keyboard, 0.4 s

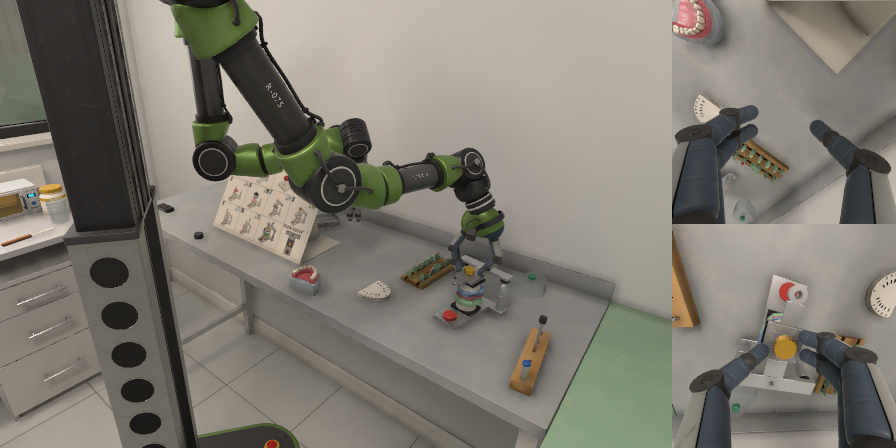R 314 509 887, -8 100 4, -87 -9 49, 31, tips 0 -25 145, 12 23 146, -12 24 147. L 55 478 1148, 0 100 0, 10 0 99, 56, tips 0 37 146, 12 -36 146, -12 -36 147. Base. Camera 639, 0 41 91, 100 0 0

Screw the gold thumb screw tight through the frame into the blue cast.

R> d1 f2 w1 q29
